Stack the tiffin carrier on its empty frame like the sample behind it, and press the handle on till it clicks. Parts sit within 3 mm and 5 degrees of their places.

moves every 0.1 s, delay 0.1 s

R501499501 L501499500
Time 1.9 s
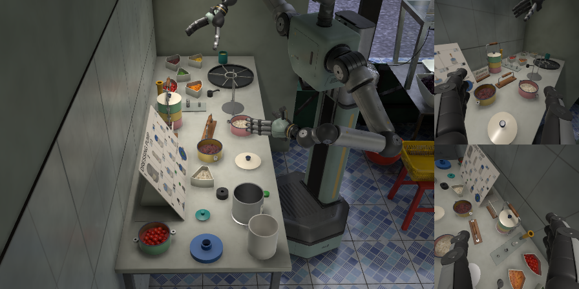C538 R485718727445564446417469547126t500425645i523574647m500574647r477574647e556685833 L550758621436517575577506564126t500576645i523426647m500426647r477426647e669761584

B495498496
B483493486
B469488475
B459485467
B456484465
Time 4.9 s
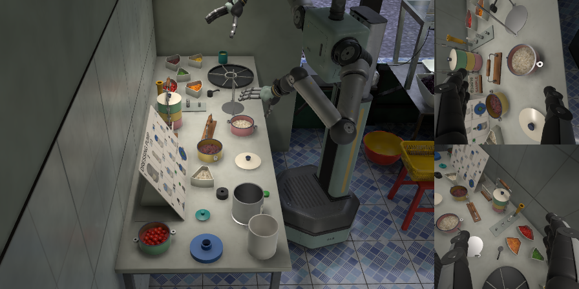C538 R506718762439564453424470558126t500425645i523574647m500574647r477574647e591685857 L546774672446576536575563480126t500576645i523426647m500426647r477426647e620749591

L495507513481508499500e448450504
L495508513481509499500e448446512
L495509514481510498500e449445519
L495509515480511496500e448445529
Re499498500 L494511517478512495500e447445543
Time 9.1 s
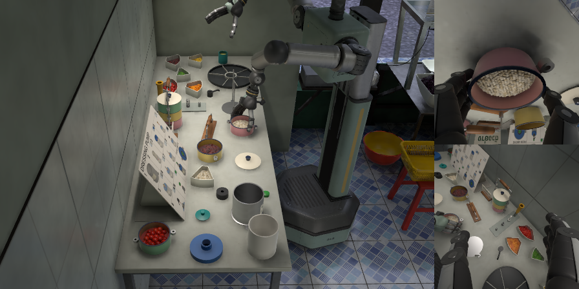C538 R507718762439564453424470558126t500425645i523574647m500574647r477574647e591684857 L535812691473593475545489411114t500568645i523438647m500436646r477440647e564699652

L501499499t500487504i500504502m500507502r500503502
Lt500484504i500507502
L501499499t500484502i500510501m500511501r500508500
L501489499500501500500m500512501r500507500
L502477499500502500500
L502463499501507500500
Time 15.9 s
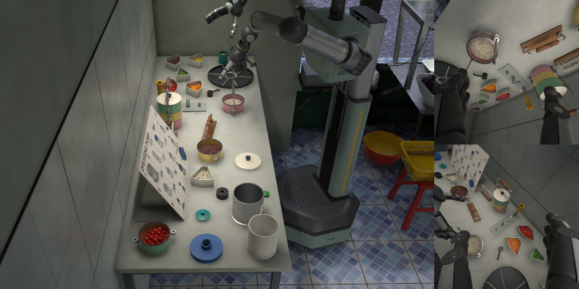C538 R506718762439564453424470558126t500425645i523574647m500574647r477574647e591684857 L519760714466593514439490421126t500576645i523426647m500426646r477426646e577673637

L489513452500495501500
L489515451500494500500e507510475
L489517452500494500500e507510477
L488519452500494501500e506514478
L489521453500495501500e506516479
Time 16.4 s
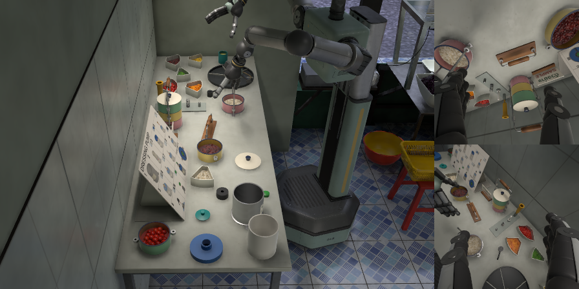C538 R507718762439564453424470558126t500425645i523574647m500574647r477574647e591685857 L512768688465593511448490415126t500576645i523426647m500426646r477426646e582679622

L489521452500495501500
L489520454500495501500
L489521453500495501500
L490522455500494501500
L490525456500494501500
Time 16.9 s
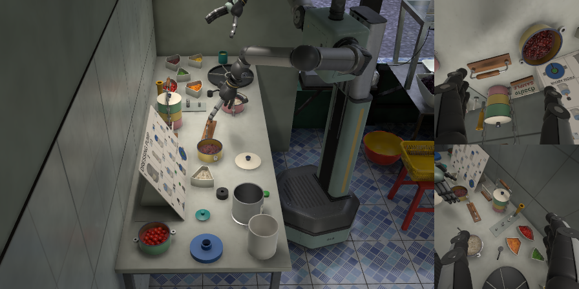C538 R507718762439564453424470558126t500425645i523574647m500574647r477574647e591685858 L505780662463592508456490411126t500576645i523426647m500426646r477426646e586688610

L491527458500495501500e502516491
L492526463500496501500
L494522471500496501500
L496517479
L498508489
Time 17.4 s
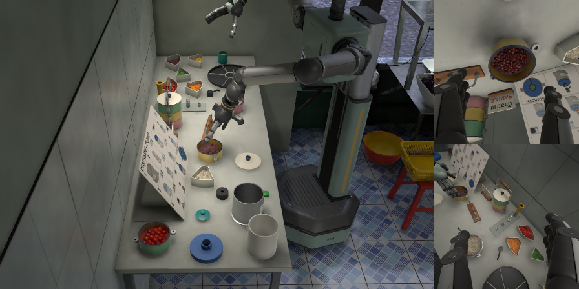C538 R507718762439564453424470558126t500425645i523574647m500574647r477574647e591685858 L500794643461592505464490407126t500576645i523426647m500426646r477426646e588696606

L501502497500499500500
hold
hold
hold
hold
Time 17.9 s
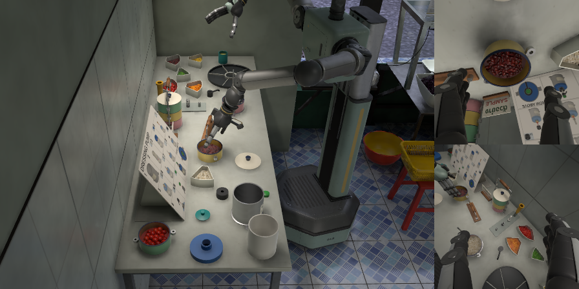C538 R507718762439564453424470558126t500425645i523574647m500574647r477574647e591685858 L499795641461592504465490407126t500576645i523426647m500426646r477426646e588696605

L498509500500501501500
L496519501
L496525501
L496524501500501500500
L498522500
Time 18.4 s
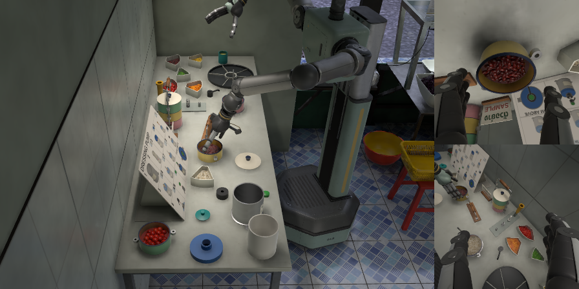C538 R506718762439564453424470558126t500425645i523574647m500574647r477574647e591685858 L497805642461592505464489408126t500576645i523426647m500426646r477426646e585703607

L499517500
L499513500
L500510500
L500505499
hold
